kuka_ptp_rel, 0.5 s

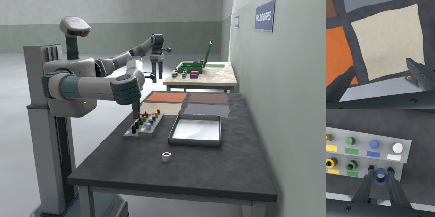R joints 93 27 -77 131 101 -99 105, 411 -77 100, 0 -1 -100, 0 -100 1, 34. L joints 110 77 -82 122 109 -110 44, 422 436 190, 0 0 -100, -9 -100 0, 128. Torso joints 561. Base. Camera 800 -1440 534, -17 95 -28, 98 18 -1

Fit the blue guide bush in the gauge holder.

R: PTP_REL {A1 -1.75, A2 -2.26, A3 -1.92, A4 0.04, A5 -3.00, A6 0.97, A7 1.83}
R: GRIP(23.7)
